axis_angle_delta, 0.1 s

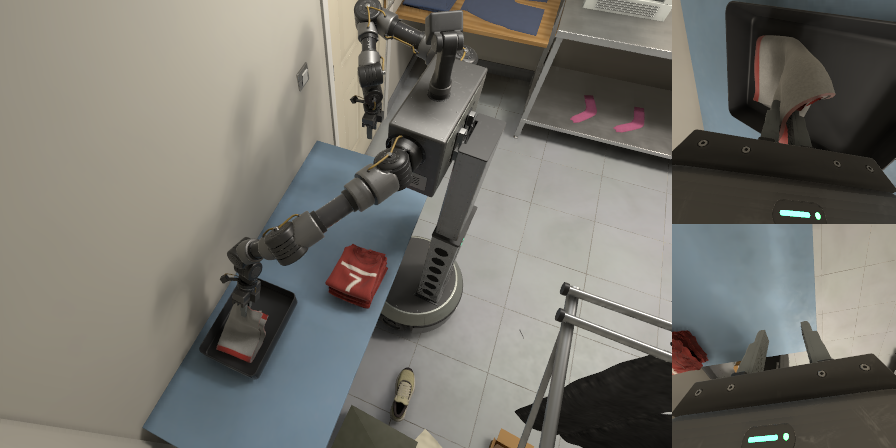R 328 -108 296, 0 0 -100, 14 -99 0, 46. L 402 748 131, -4 49 -87, 8 -87 -50, 12. Base. Camera -219 981 1573, 30 -42 -85, -87 -50 -6

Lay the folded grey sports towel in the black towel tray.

right position: 0.0 0.0 0.0
left position: 0.1 -1.3 -1.8; rotation: -1.00 -0.07 0.00 2.5; gripper: 0.7
base: 0.0 0.0 0.0
